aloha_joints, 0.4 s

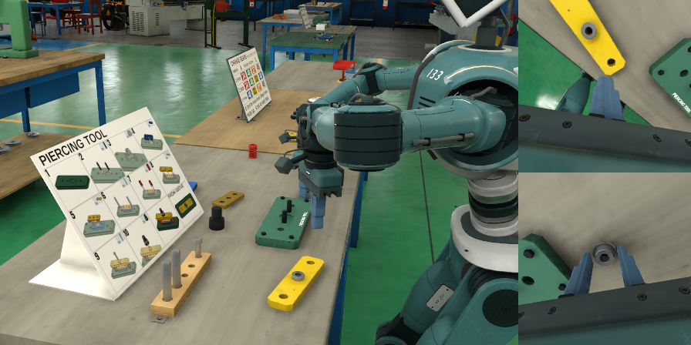R joints 75 49 -95 113 -105 79 -100, 398 -192 23, -1 0 -100, -25 -97 0, 36. L joints 100 58 -108 134 88 -80 106, 319 202 114, -1 1 -100, 51 -86 -1, 0. Torso joints 436. Base. Camera 205 1195 574, 22 -92 -34, -97 -24 3
[1.750, 1.012, -1.883, 2.343, 1.535, -1.398, 1.849, 0.00, 1.312, 0.859, -1.658, 1.967, -1.834, 1.382, -1.751, 0.33, 0.436, 0.000, 0.000, 0.000]

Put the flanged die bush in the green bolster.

[1.750, 1.012, -1.883, 2.343, 1.535, -1.398, 1.849, 0.00, 1.304, 0.856, -1.661, 1.960, -1.842, 1.374, -1.752, 0.33, 0.436, 0.000, 0.000, 0.000]
